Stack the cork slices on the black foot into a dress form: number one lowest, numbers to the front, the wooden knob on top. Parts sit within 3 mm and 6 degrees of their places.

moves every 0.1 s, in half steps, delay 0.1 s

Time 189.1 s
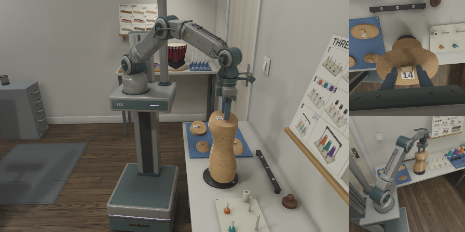C525 R549611486500600500501500400044e491533550

R491474566e486444551
R489490591
R486500603
R485510606
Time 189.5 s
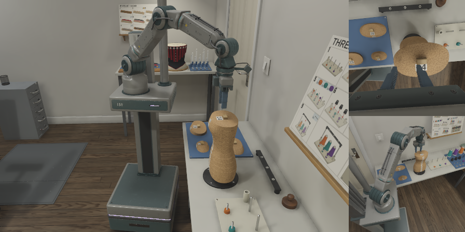C525 R547607502500600500501500400044e487520561

R485518606
R485524606
R486530603
R487536601
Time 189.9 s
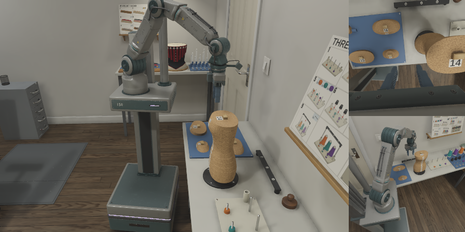C525 R544611525500600500501500400044e482511573

R486542599
R487546596
R486552594
R487556592
